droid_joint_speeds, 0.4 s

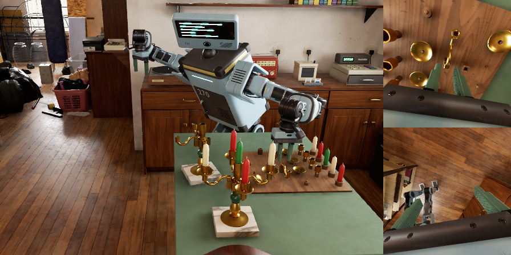R joints 158 84 -91 127 -63 115 -130, 320 -388 234, 0 0 -100, 0 -100 0, 110. L joints -30 72 75 98 83 -104 -135, 300 659 77, 0 0 -100, 82 -58 0, 26. Torso joints 366. Base. Camera 1362 1376 702, -58 -72 -38, -78 63 1

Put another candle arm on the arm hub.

[0.00, 0.00, 0.00, 0.00, 0.00, 0.00, 0.00, 0.00, -0.02, -0.05, -0.16, 0.02, -0.03, 0.18, -0.01, 0.76, 0.000, 0.000, 0.000, 0.000]
